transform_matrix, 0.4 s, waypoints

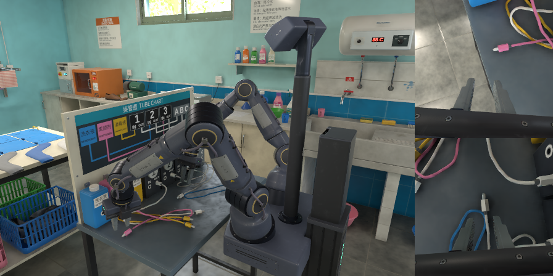R 480 -16 78, 3 34 -94, 100 -8 0, 30. L 417 427 116, 32 -13 -94, -39 -92 0, 30. Base. Camera -293 976 691, 52 -80 -31, -84 -54 -1
right matrix: 0.078 0.997 0.030 0.480 0.938 -0.083 0.336 -0.016 0.337 0.002 -0.942 0.078; gripper: 0.030
left matrix: 0.865 -0.385 0.323 0.417 -0.361 -0.923 -0.134 0.427 0.349 0.000 -0.937 0.116; gripper: 0.030
base: 0.000 0.000 0.000

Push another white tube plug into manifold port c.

right matrix: 0.084 0.996 0.032 0.486 0.937 -0.089 0.338 0.003 0.340 0.002 -0.941 0.054; gripper: 0.026
left matrix: 0.866 -0.378 0.327 0.418 -0.355 -0.926 -0.130 0.427 0.352 -0.003 -0.936 0.115
